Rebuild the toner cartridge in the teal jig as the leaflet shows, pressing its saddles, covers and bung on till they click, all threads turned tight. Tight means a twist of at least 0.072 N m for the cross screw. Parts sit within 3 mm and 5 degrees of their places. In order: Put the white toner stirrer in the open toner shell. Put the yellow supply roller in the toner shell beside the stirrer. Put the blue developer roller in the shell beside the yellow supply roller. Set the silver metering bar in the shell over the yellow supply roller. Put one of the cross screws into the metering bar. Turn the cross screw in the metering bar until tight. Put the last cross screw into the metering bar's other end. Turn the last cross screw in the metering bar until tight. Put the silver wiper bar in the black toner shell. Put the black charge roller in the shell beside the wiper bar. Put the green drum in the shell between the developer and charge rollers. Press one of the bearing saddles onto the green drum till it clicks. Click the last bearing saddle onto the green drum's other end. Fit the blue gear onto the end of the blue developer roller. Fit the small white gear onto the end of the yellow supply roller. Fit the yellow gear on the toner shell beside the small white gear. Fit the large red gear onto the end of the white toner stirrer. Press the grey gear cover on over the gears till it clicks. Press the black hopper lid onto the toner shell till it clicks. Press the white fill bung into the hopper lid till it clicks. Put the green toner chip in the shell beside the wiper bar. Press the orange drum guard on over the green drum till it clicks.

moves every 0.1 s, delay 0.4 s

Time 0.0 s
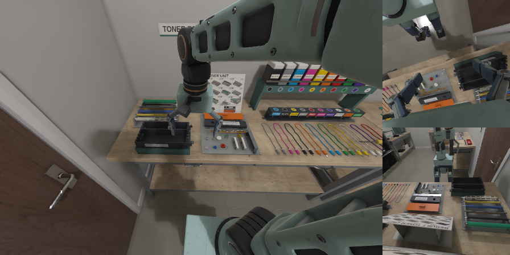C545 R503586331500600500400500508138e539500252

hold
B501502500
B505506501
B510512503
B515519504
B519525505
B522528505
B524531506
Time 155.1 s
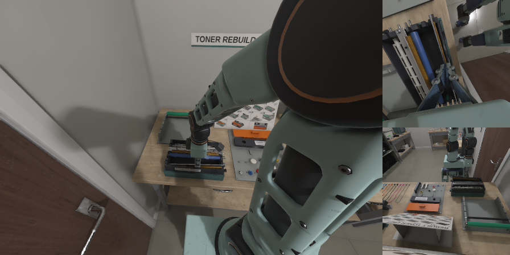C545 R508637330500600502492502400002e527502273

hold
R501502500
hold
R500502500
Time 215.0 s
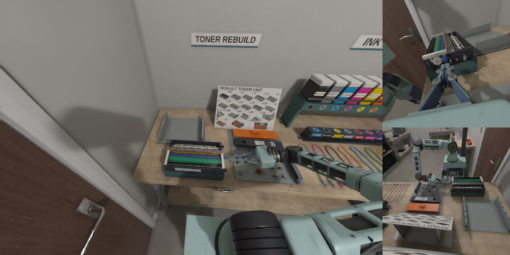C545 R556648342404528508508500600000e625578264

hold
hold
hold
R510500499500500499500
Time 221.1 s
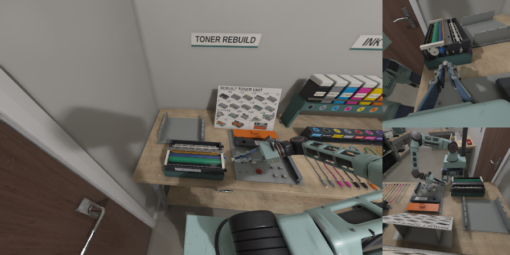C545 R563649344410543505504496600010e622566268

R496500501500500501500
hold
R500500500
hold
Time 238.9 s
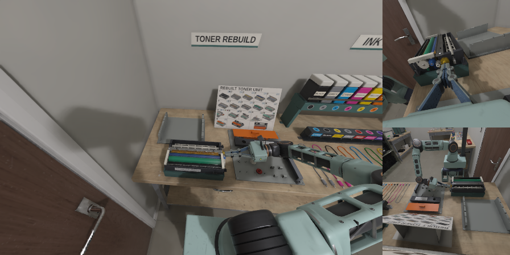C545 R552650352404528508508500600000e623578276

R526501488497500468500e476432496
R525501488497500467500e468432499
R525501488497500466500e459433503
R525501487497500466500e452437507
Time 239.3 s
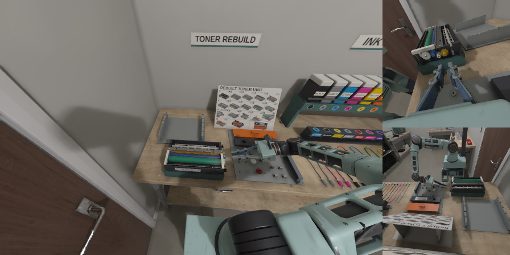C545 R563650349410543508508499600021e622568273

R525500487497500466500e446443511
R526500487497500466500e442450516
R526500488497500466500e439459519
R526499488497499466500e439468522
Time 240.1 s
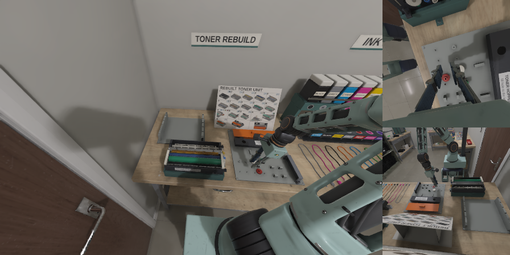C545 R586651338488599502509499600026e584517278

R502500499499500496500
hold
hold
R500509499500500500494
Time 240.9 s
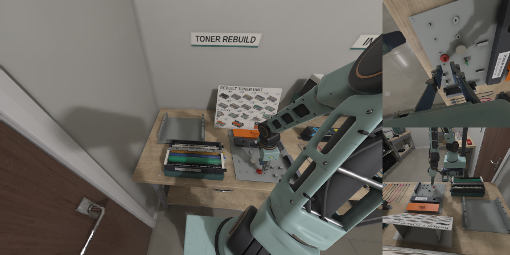C545 R594650334528596498508500600026e565511287

R500504499
hold
hold
hold
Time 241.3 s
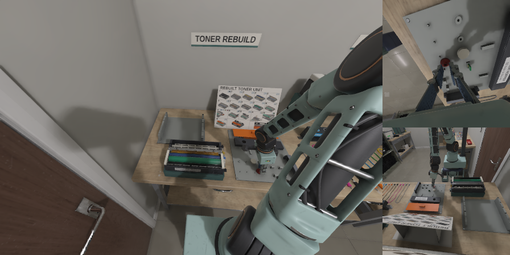C545 R594658334529596498508500600020e567514293

R500500500500500500489
hold
hold
hold
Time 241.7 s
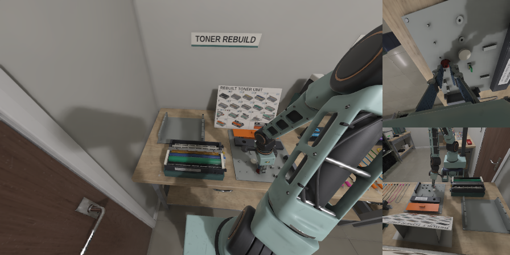C545 R594659334529596498508500600020e567515294

hold
R500500500500500500497
hold
hold
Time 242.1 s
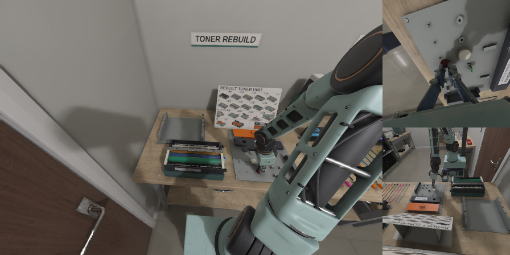C545 R594659334529596498508500600011e567515294

R500488500
R499478501500500502500
R495476503500500507500
R491483507501500514500
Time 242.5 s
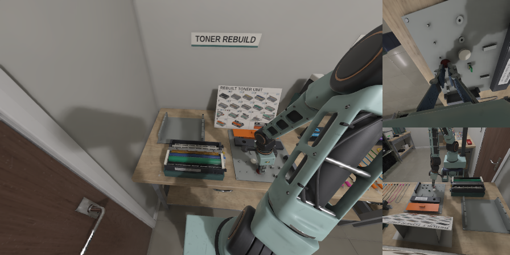C545 R594659334529596498508500600011e567515294

R486491512502500522500e534506477
R482498515502500529500
R479501518502500533500
R477501519503500535500
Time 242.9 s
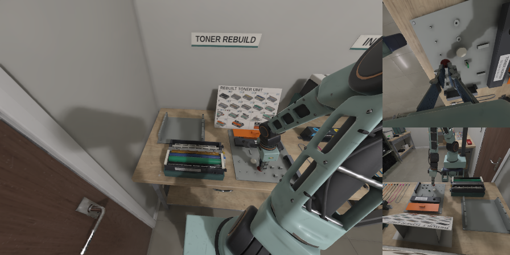C545 R593651335522598498508500600010e566511288

R476500518503500535500e562548487
R477499518503500534500e559556490
R478500518503500534500
R478500518503501535500
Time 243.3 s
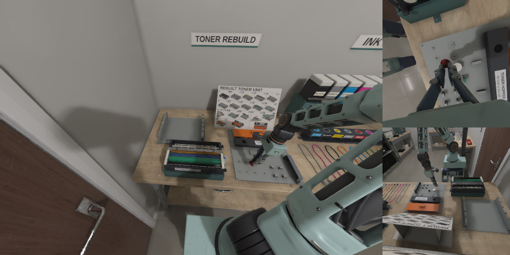C545 R585649341480598501508501600010e584518279

R477500518503501535500
R477500517503500534500
R476500515503500530500
R475499513502501525500e512556508
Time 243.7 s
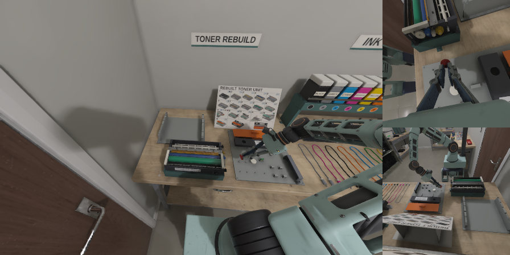C545 R575649349435576505508500600010e608540276

R475499509501501515500e506536504
R477500505501500507500
R486500502
R496500500
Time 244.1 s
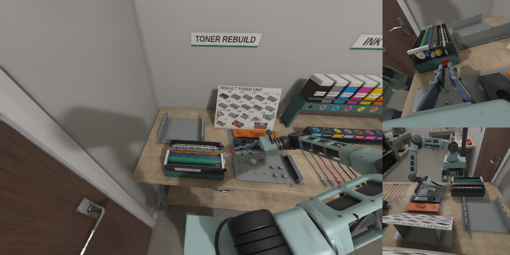C545 R565649356408538507508500600010e620569279

hold
hold
R500500500
R498500500
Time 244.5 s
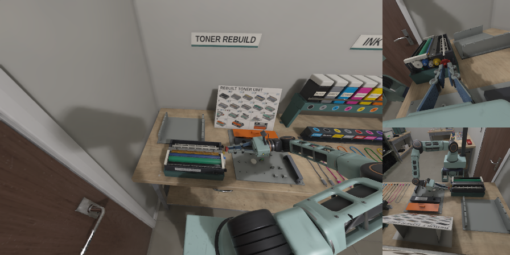C545 R558648358404528508508500600010e622579281

R495500500
R494500500
R495501500
R495500500
R494500501
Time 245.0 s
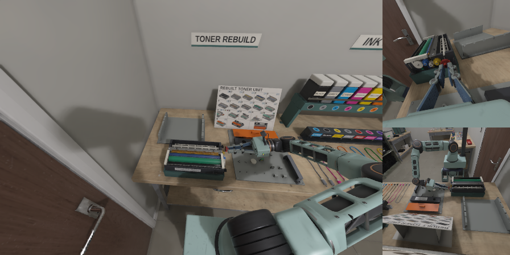C545 R557648358404528508508500600010e622579280

R493500501
R500500500500500500500
hold
hold
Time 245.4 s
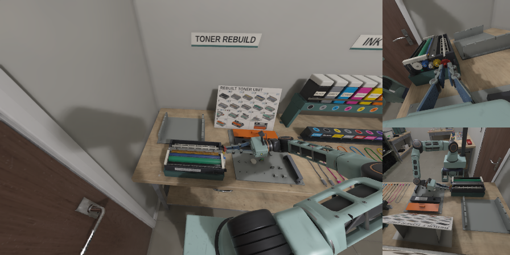C545 R555649358404528508508500600011e622578281

hold
hold
hold
R499499499
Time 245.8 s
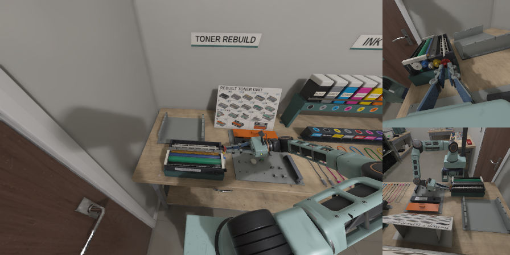C545 R555649358404528508508500600010e622578281

R498499499
hold
R499499500
hold
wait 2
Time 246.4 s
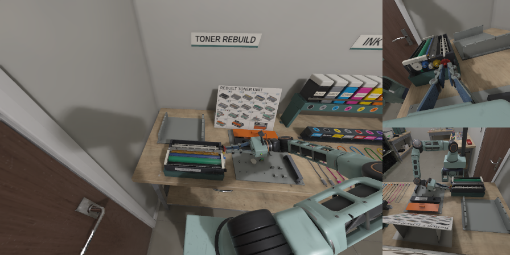C545 R555648358404528508508500600010e622578280

R499500501
R497500501
R495500500
R495500500
R496500500
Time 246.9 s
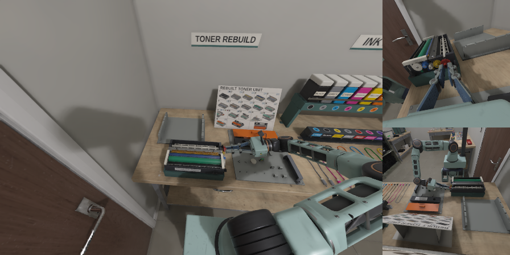C545 R555648358404528508508500600010e622578281

hold
hold
hold
R500500500500500500506
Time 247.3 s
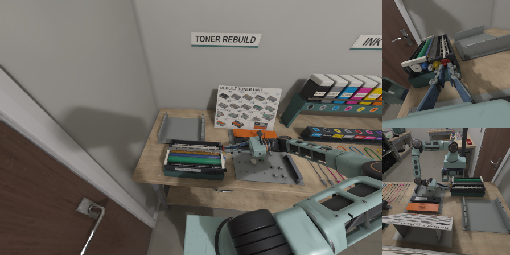C545 R553648358404528508508500600010e622578281

hold
hold
hold
R502501500
R507502500
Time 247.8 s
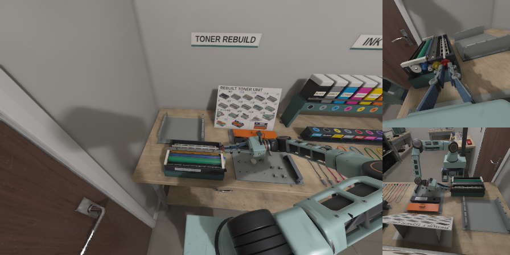C545 R552648358404528508508500600015e622578281

R510503499
R510504499
R508503500
hold
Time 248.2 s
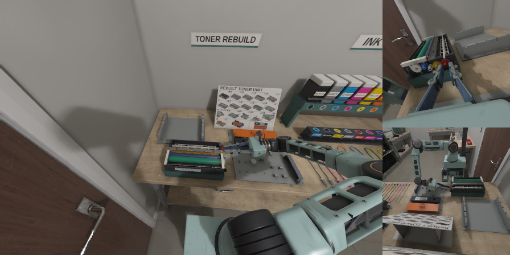C545 R553648358404528508508500600017e622578281

hold
R500500500499500500483
hold
hold
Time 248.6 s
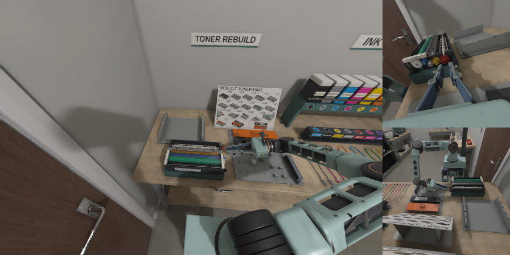C545 R557650358404528508508500600017e622579281

hold
R499500500
R495500500
R490500501
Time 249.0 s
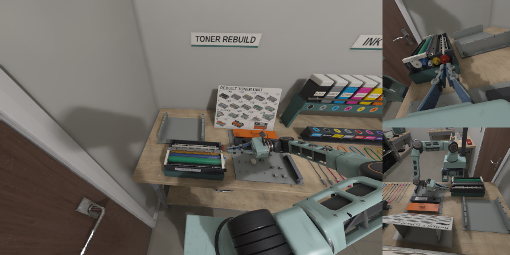C545 R557650358404528508508500600000e622579281

R489500501
R492500500
R496500500
hold
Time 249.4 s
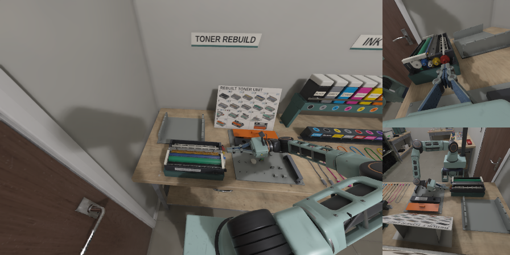C545 R555650358404528508508500600000e622579281

hold
hold
R511500499501500499500e502504496
R524500498502499498536
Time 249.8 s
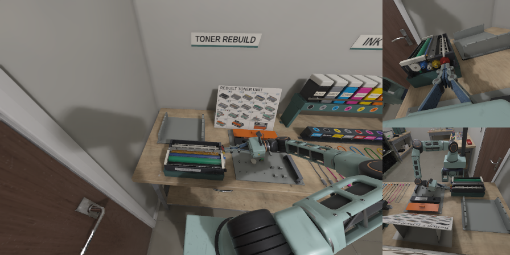C545 R553650358404528508508500600000e621578282

R536499496505494495500
R541499495508488491500
R544498494511482486500
R544497492514479484500
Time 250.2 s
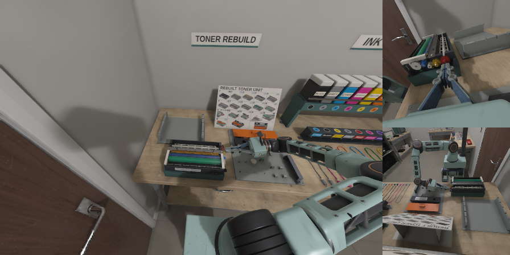C545 R556650358405529508508499600000e622579281

R543497492515478483500e492484513
R544498493515477482500e492484510
R545497493515477482500e492481507
R546497493515477482500e492478502
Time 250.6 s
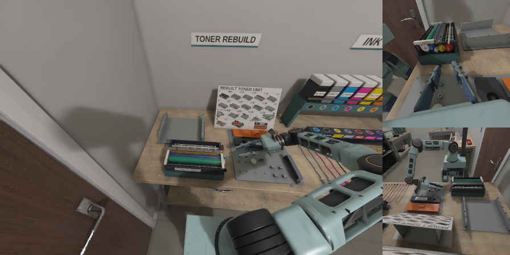C545 R574649355410544494487486598036e620575284

R546497493515478482500e494478498
R545497493515478482500e495477493
R545497493515477481500e495475488
R545497493515477482500
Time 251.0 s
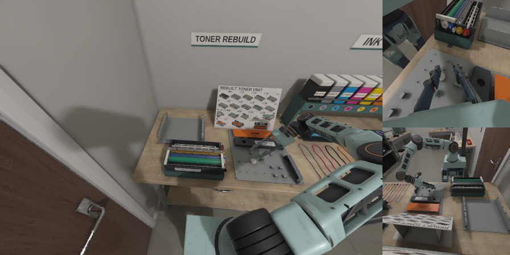C545 R593648352429568480451474583036e617568288

R546497494515478482500
R545497494515479482500
R544497494515479482500e498478470
R541496494514480484500e499483469
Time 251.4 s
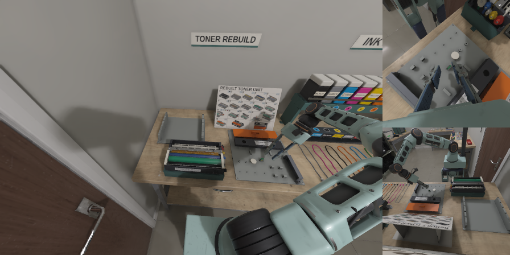C545 R613646349458588479420476555036e615558286

R533497495511484487500e498487474
R522498497508489491500
R511499499504494495500
hold
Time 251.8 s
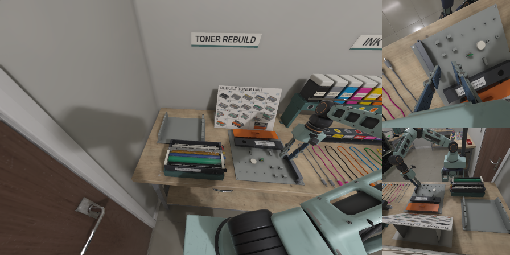C545 R632645346488599491403491523036e613548275

hold
R500500500
R500501500500500500494
R500508500500501500500
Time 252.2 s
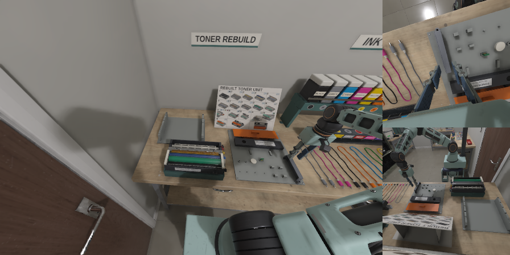C545 R640644345500600500400500508036e613544267

R500516500501502500500
R500519500
R500517500501501500500
R499510500
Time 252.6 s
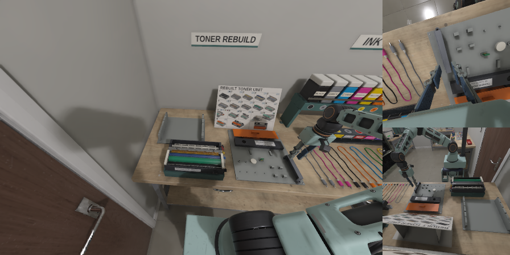C545 R640645345500600500400500508030e613544267

R499503500
hold
R500499500500500500470
hold
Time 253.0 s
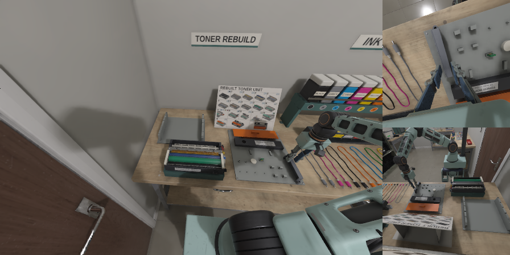C545 R640652345500600501401500510030e614547268

hold
hold
hold
hold
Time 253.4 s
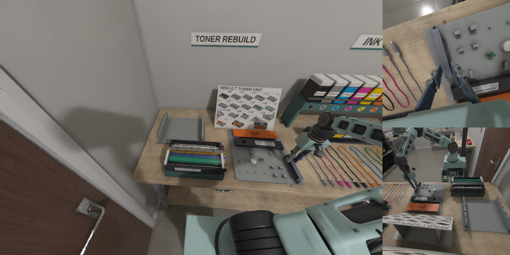C545 R640652345500600501401500510025e614547268

hold
hold
R500489501
R498479501e496491497
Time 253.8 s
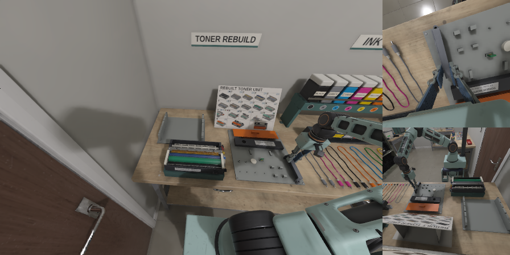C545 R640652345500600501401500510019e614547268

R492476500e494488496
R484479501e492486497
R472484503e489484499
R461490504499500500500e488483502
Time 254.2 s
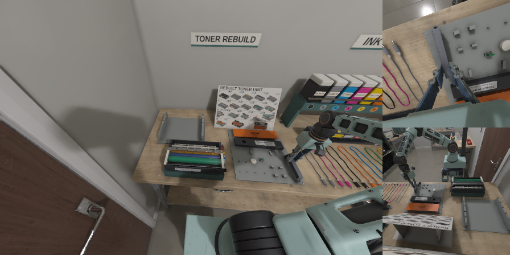C545 R640649345500600501401500510019e613546267

R454492505e487482503
R450492505e486482504
R449491505e485483505
R449491505e484484507
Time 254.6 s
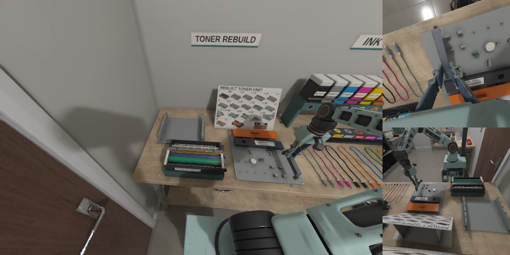C545 R631641346501600501401501511019e610540266

R450491506500499501500e484485508
R450491506e484486510
R449491506e484487511
R450492505e484488512
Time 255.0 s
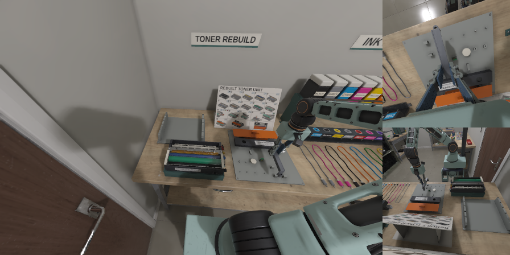C545 R609638348501600501401501511019e603532268

R450492505499499501500e484489512
R451491505e484491513
R450491506e483491514
R451491505e483492514
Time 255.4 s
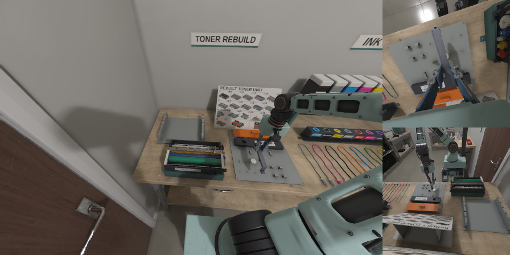C545 R587634351501600501400501510019e596525272

R451492505e483493515
R454492505e484495515
R464494504
R476496503
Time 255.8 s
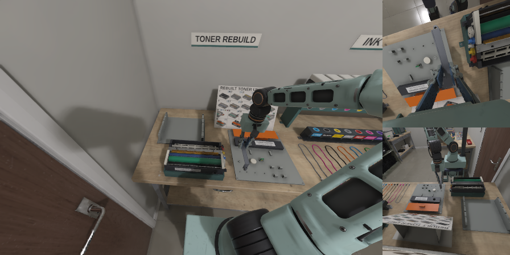C545 R566630353501600500400501509019e588520278

R488498502
R496499501
hold
hold
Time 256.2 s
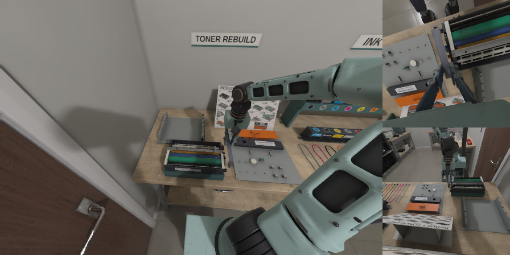C545 R548627355501600500400501509019e581517284

hold
hold
R500502500500499500500
R500505501
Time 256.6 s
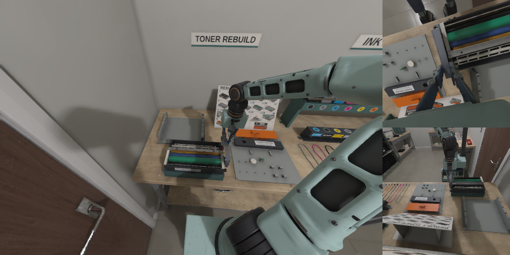C545 R546627356500600500400500509019e580517285

R500506502
R499505502500499500500
R500505501
R500506500
R500506500
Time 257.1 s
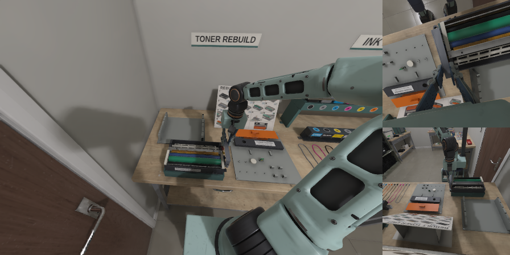C545 R546628356500600500400500508019e580518286

R500506500
R500505499
R500505499
R500505500
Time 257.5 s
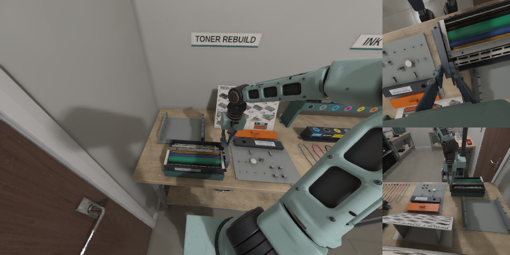C545 R546631356500600500400500507019e581519287

R500506500
R500506500
R500506500
R500506500
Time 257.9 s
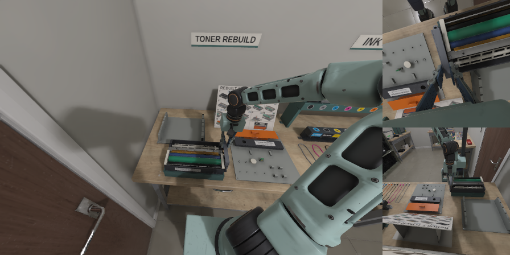C545 R546633356500600500400500507019e581519288

R500506500
R500504501
hold
hold
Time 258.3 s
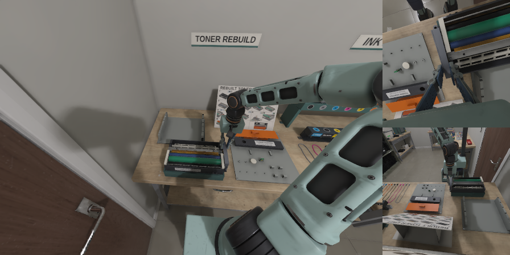C545 R546636356500600500400500507019e581520290

hold
R500502500
R500504500
R500506500
R501508500e505505503
R501510500
R501512500
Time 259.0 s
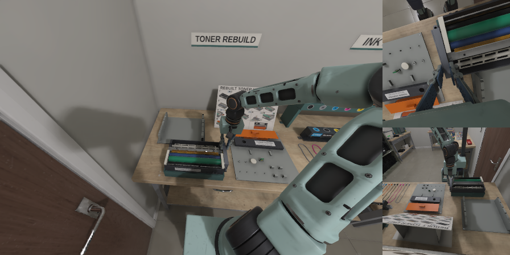C545 R546637356500600500400500507019e581521291

hold
R501512501
hold
hold
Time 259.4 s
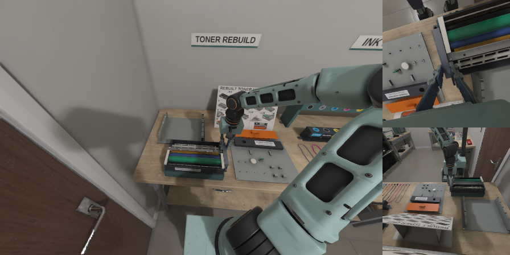C544 R546637357500600500400500507019e582521292

R501508501
R501504501
R501502501
R501499501
hold
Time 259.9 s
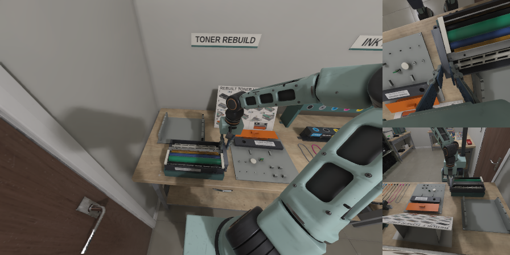C544 R546637357501600501400501507019e582521292

R500499500
hold
hold
R500499500499500500510
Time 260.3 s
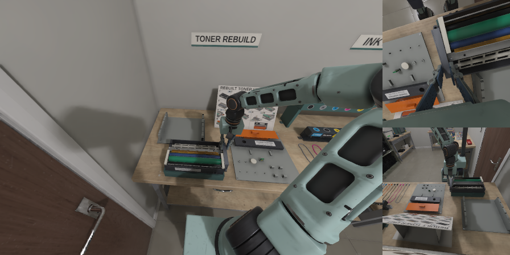C545 R546637356501600501400500507019e582521290

R500498500500500500508
R500489500
R501481500500499500500
R506480502499496500500
R513486505499491500539
